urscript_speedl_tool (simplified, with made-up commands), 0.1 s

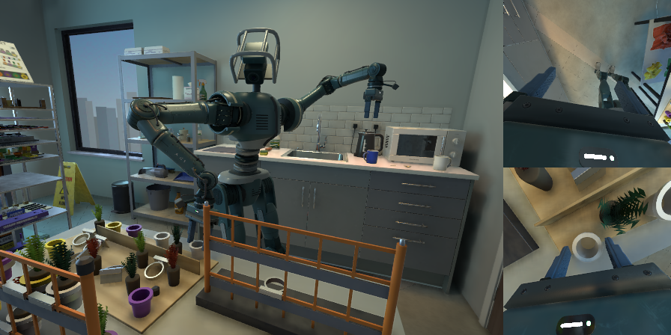R -165 421 739, -14 98 -17, -78 0 62, 64. L 582 -3 1225, 0 100 0, -70 0 -71, 110. Base. Camera 482, 1 22 98, 100 -3 0

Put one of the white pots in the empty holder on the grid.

right: speedl(in_tool([-0.001, 0.002, 0.004, 0.00, 0.00, 0.00]), a=5)
right: rq_move(141)
left: speedl(in_tool([0.000, 0.000, 0.000, 0.00, 0.00, 0.00]), a=5)
left: rq_move(0)
set_base([0.000, 0.000, 0.00])
